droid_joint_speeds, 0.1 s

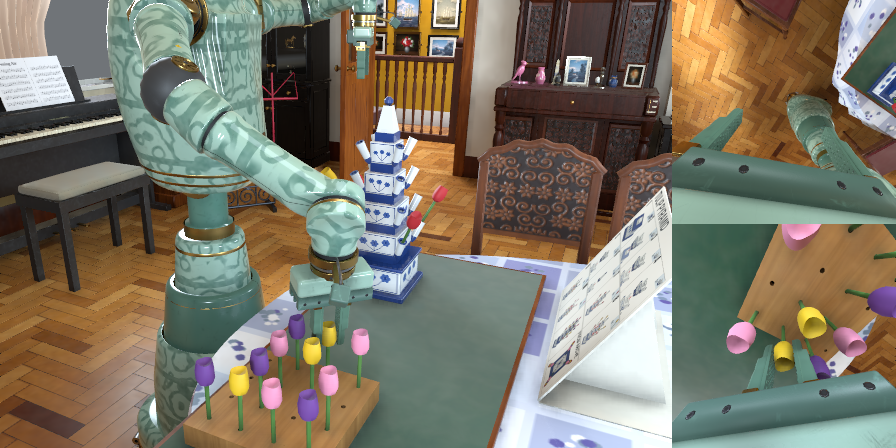R joints 52 64 -77 57 117 -77 -108, 394 -552 118, -7 12 -99, -88 -47 1, 24. L joints 98 76 -83 125 -125 123 -172, 346 340 422, 0 0 -100, 1 -100 0, 110. Torso joints 440. Base. Camera 512 -1281 568, -14 93 -34, 99 15 1

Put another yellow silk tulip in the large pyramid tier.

[0.07, 0.12, 0.01, 0.20, 0.00, -0.10, 0.14, 0.82, 0.00, 0.01, 0.00, 0.00, 0.00, 0.00, 0.00, 0.00, 0.000, 0.000, 0.000, 0.00]
